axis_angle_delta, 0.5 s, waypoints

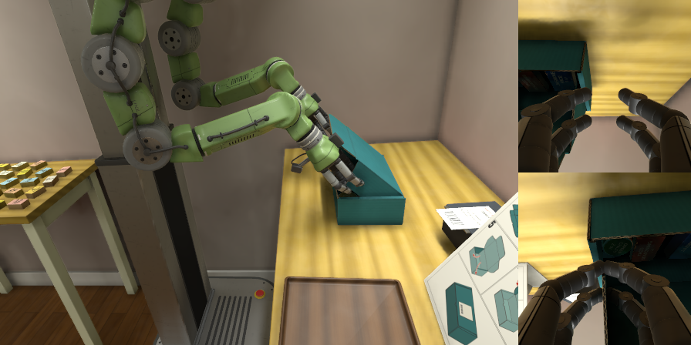R 471 -108 115, 62 0 -78, 5 100 3, 0, tips 19 -5 145, 18 5 145, -18 6 146, -18 -6 146. L 433 171 147, 59 2 -81, 1 100 3, 30, tips 18 23 147, 18 -23 146, -18 -23 147, -18 23 147. Base. Camera 366 -829 521, -15 88 -44, 99 12 -10

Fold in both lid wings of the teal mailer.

right position: 0.0 0.0 -0.2; rotation: -0.06 0.97 0.23 0.5; gripper: 0.1; thumb: 0.0 1.8 -1.0; index: 0.0 -2.3 -1.4; middle: 0.0 -2.8 -1.7; ring: 0.0 3.0 -1.9
left position: 0.2 2.4 8.5; rotation: 0.14 0.99 0.05 16.0; thumb: 0.0 -0.1 0.0; index: 0.0 0.0 0.0; middle: 0.0 0.0 0.0; ring: 0.0 0.0 0.0
base: 0.0 0.0 0.0
